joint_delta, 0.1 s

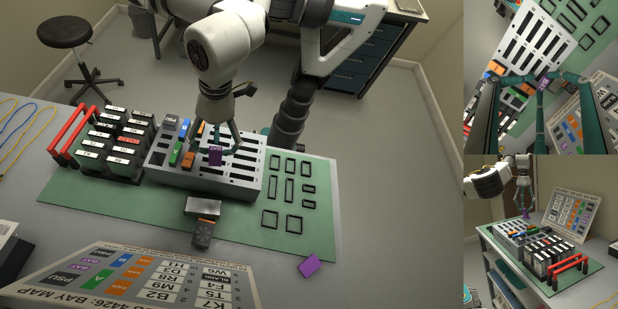R joints 112 61 -92 114 107 -99 47, 519 -298 1029, -5 4 -100, 99 12 -5, 33, tips 0 -21 198, 21 10 199, -22 10 199. Torso joints 310. Base. Camera 870 -250 1538, -56 -1 -83, -16 98 10

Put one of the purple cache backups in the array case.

R503565498479501445453485t500500499i494499498m506499498 B500500500
